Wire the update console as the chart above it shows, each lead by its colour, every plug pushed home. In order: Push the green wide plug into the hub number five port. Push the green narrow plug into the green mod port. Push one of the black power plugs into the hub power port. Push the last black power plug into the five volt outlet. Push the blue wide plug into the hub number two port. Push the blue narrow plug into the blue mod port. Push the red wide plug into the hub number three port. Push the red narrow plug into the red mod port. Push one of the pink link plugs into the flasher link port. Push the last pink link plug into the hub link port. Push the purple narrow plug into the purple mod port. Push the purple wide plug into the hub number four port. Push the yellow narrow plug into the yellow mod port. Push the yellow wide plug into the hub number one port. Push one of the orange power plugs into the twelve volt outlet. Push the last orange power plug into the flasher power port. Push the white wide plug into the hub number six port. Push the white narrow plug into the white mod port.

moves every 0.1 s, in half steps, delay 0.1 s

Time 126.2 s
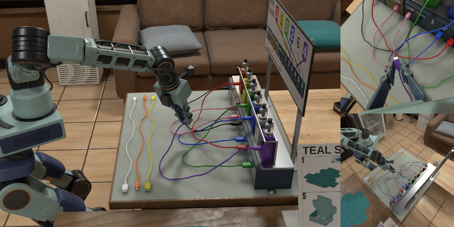C531 R508680539529591531574500433016e410589489

R536490420500548500500
R540492419498548499500
R550496421498550499500
R568506431498550499500
R583518441498550499500
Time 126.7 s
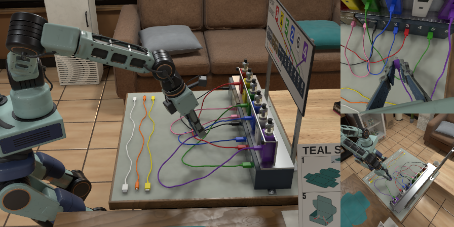C531 R520678518540590516536500407016e413584495

R589532463498544499500
R585542483498536499500
R573548496496528498500
R554542501496520498500e553536518
R536532502e535536504
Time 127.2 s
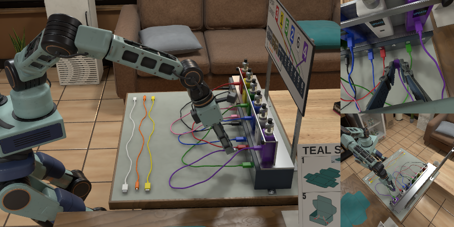C531 R542687510542591501503500400016e432592503

R523524503
R512512503
R504504502
hold
hold
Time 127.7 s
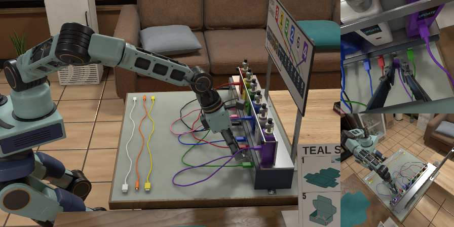C531 R546691511543590499501499400016e435596503

R504500502
R506500500
R508500501
R508500501
R510500502
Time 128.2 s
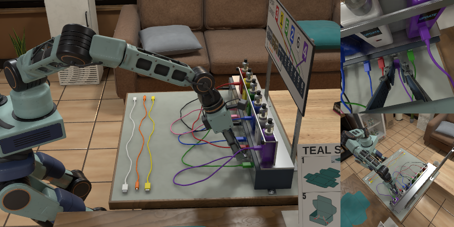C531 R547691511543590499501499400016e436597503

R513500501
R517500501
R523502501
R526502500
R524502499
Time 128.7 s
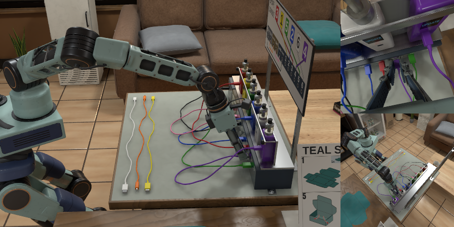C531 R550691511541591499501499400016e439600504

hold
hold
hold
R509502499
R500502500500500496510
R500502500502500496508
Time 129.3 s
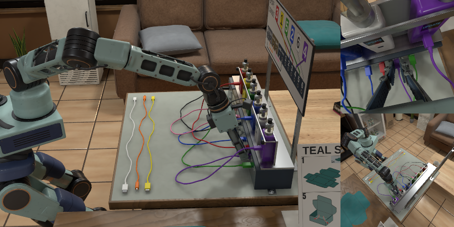C531 R550691511542591499500499400019e438599504

R498502499
R498500499500500500500
R498496499
R491482501
R478464502
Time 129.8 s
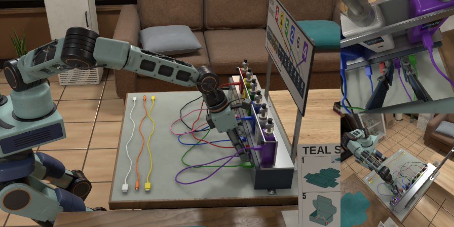C531 R550690511543590500500500400024e437598504

R458442508500494500500
R440434520500486500496
R418446540500476500500
R404468558500468500500
R404488575502464501500
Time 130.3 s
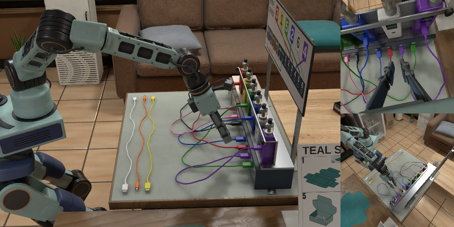C531 R532677519543590506516499401020e420583501

R410500586501460503500
R423506598501456503500
R432506606501454503500
R440508614501452503500
R446510614502452501500
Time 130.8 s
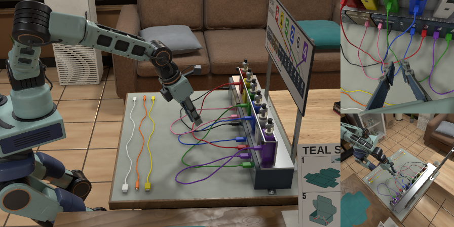C531 R511678545537590521553498415020e412580498

R447510617502450501500
R447508617502450501500
R448508615501450503500
R449510611501452503500
R450510616502454501500
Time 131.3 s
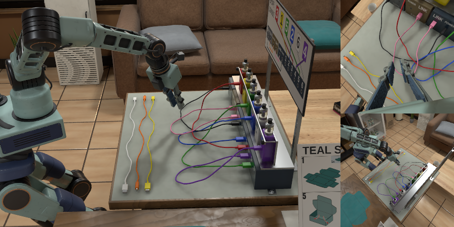C531 R498680576523591535585499447020e419585498

R448510615502454501500
R449510613502456501500
R450512609500460500500
R449518607500464500500
R455524598500468500500
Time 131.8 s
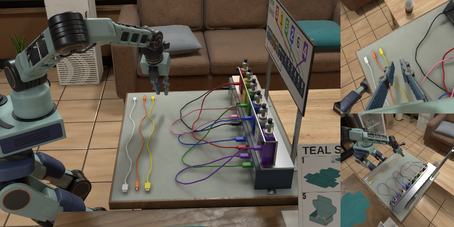C531 R484684607508591541599499484020e435589508

R466530577502476501500
R472534562502482501500
R480530542502490501500
R486522529501494498500
R493512512
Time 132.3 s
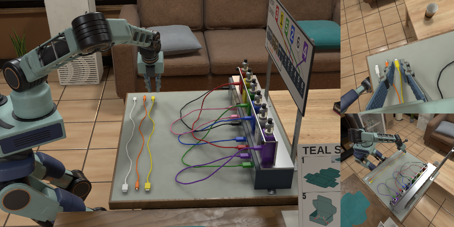C531 R477692622501591542600499499020e445593518

hold
hold
hold
hold
R499516502
R499532502
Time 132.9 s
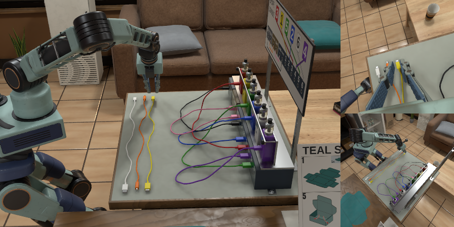C531 R477692622502591542600499499020e445593519

R497538501
R498530499
R500518496
R500508489
R499504491
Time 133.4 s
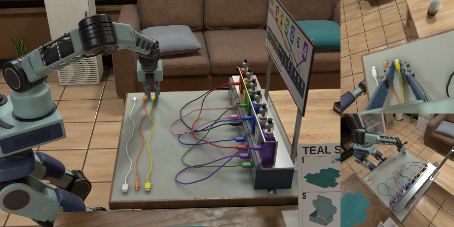C531 R476700622501591542600499499020e447596519

R501504498
R502504501
hold
hold
R500504500500500500480
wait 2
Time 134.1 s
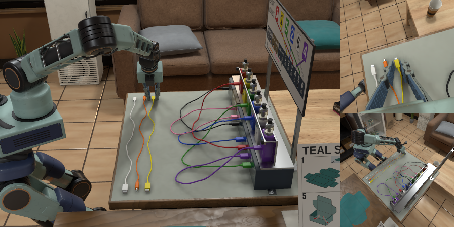C531 R476700621501590543600499499017e447596519

hold
hold
hold
R502502501
hold
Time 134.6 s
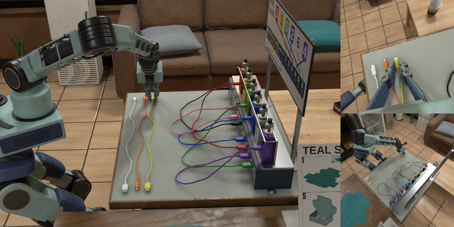C531 R476700621501590543600499499012e447596519

hold
R509484499500502500500
R516468498500506500500
R512466496500518500500
R503476497500534500500
R498480499500544500500
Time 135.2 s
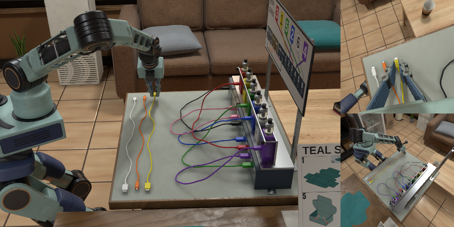C531 R478694620507590542599499485012e443589520

R500480500500548500500
R502480501500550500500
R499480502500552500500
R499480502499550502500
R501478503499550502500
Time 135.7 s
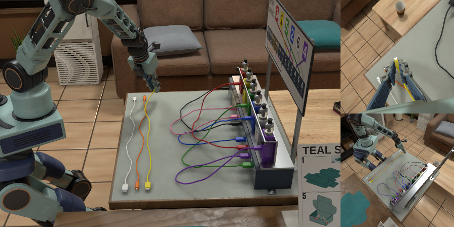C531 R478689621525590535582500442012e428567539

R504478502498550499500
R503478503498550499500e453464567
R507476503500552500500e469480543
R511476500500552500500e487490525
R512478498500550500500e498498514
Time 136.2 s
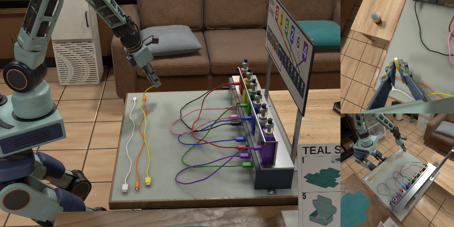C531 R480682621538590520547500412012e418559554

R512476496500550500500e508504508
R518472494500550500500e518510499
R528468486500550500500e523512492
R546462463500536500500e510506480
R564456440500522500500
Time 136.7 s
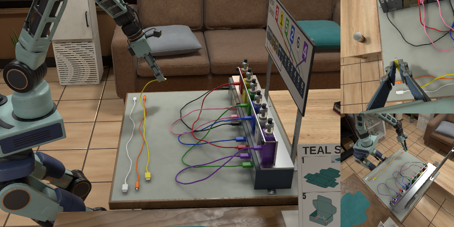C531 R487674617543590502505500400012e421561553

R574460420
R578468411
R579474409
R581474408
R586478412
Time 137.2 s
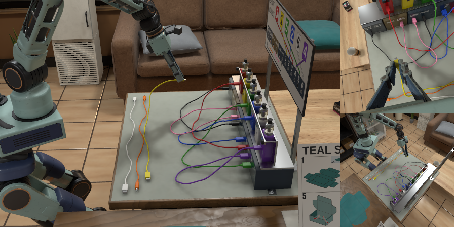C531 R507665594542591501502500400012e422563539

R592484419e528528460
R599498433499502497500
R608510448
R609524467
R601528481
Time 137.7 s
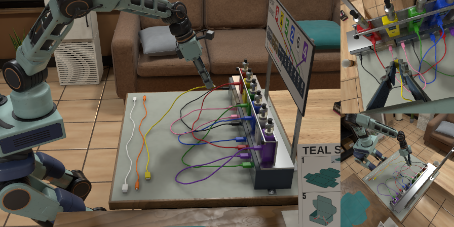C531 R535666577542591500501500400012e436576531

R584526491
R567522495499502497500
R548514500
R532510502
R516504502
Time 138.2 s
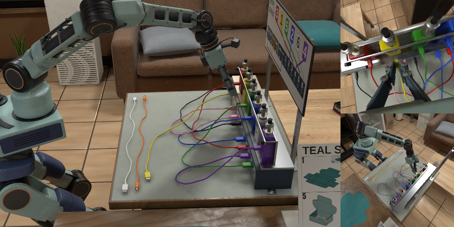C531 R551671576543590499500499400012e448588533

hold
R499500502
hold
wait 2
R504500502
R507500503
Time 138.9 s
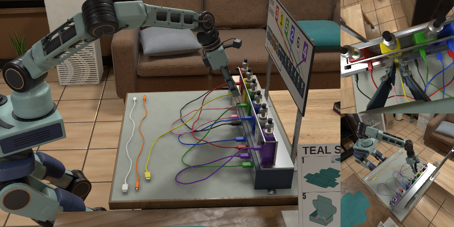C531 R552671576543590499500499400012e448588533

R507502503
R506500500
R507500499
R511500500
R515500500
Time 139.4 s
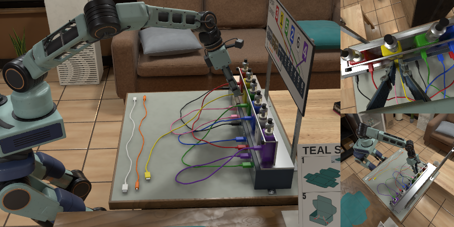C531 R554671576543590499500499400012e449590534

R520500500
R524500499
R524500499
hold
hold
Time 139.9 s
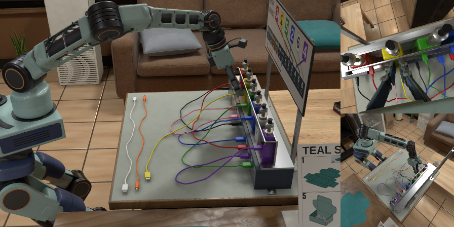C531 R555671576541591499500499400012e451592536

hold
R509500499
R503500499502500496512
R500500500
hold
hold
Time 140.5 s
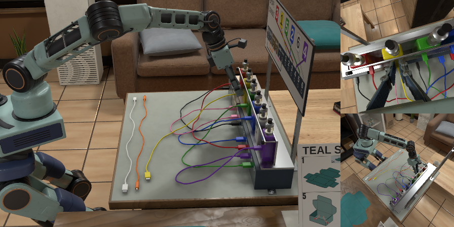C531 R555671576542591500500500400012e451591535

hold
hold
hold
hold
R498498499
